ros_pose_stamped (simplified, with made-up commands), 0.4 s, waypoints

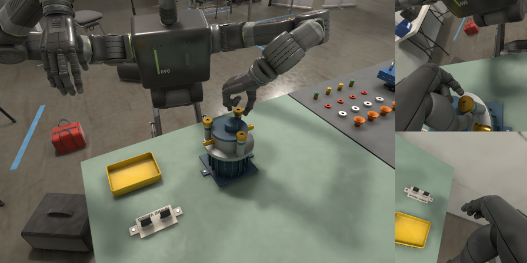R 435 -249 1130, 0 0 -100, 100 0 0, 96, tips 15 -12 123, 21 106 124, 4 106 125, -13 107 122, -28 104 102. L 454 148 979, 0 0 -100, 66 75 0, 20, tips 15 -23 124, 15 -72 126, 6 -43 74, -10 -40 66, -22 -39 60. Base. Camera 1037 -51 1417, -76 10 -65, 17 98 -5
right_pose: {position: {x: 0.4347, y: -0.2490, z: 1.1298}, orientation: {x: -0.707, y: -0.707, z: 0.001, w: 0.000}}
right_gripper: {position: 0.0960}
right_thumb: {thumb_x: 0.0150, thumb_y: -0.0120, thumb_z: 0.1231}
right_index: {index_x: 0.0211, index_y: 0.1056, index_z: 0.1242}
right_middle: {middle_x: 0.0040, middle_y: 0.1063, middle_z: 0.1253}
right_ring: {ring_x: -0.0125, ring_y: 0.1067, ring_z: 0.1216}
right_little: {little_x: -0.0281, little_y: 0.1044, little_z: 0.1022}
left_pose: {position: {x: 0.4537, y: 0.1483, z: 0.9787}, orientation: {x: 0.355, y: 0.935, z: -0.001, w: 0.001}}
left_gripper: {position: 0.0197}
left_thumb: {thumb_x: 0.0146, thumb_y: -0.0229, thumb_z: 0.1240}
left_index: {index_x: 0.0150, index_y: -0.0719, index_z: 0.1258}
left_middle: {middle_x: 0.0062, middle_y: -0.0432, middle_z: 0.0738}
left_ring: {ring_x: -0.0101, ring_y: -0.0401, ring_z: 0.0659}
left_little: {little_x: -0.0215, little_y: -0.0387, little_z: 0.0596}
base: {forward: 0.0000, left: 0.0000, turn_left: 0.000}

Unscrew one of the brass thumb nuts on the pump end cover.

right_pose: {position: {x: 0.4353, y: -0.2488, z: 1.1295}, orientation: {x: -0.707, y: -0.707, z: 0.001, w: 0.000}}
right_thumb: {thumb_x: 0.0149, thumb_y: -0.0120, thumb_z: 0.1231}
left_pose: {position: {x: 0.4541, y: 0.1494, z: 0.9778}, orientation: {x: 0.331, y: 0.944, z: -0.001, w: 0.000}}
left_gripper: {position: 0.0000}
left_thumb: {thumb_x: 0.0151, thumb_y: -0.0275, thumb_z: 0.1237}
left_index: {index_x: 0.0155, index_y: -0.0655, index_z: 0.1249}
left_middle: {middle_x: 0.0061, middle_y: -0.0434, middle_z: 0.0738}
left_ring: {ring_x: -0.0102, ring_y: -0.0402, ring_z: 0.0656}
left_little: {little_x: -0.0211, little_y: -0.0391, little_z: 0.0593}
base: {forward: 0.0001, left: -0.0005, turn_left: 0.000}
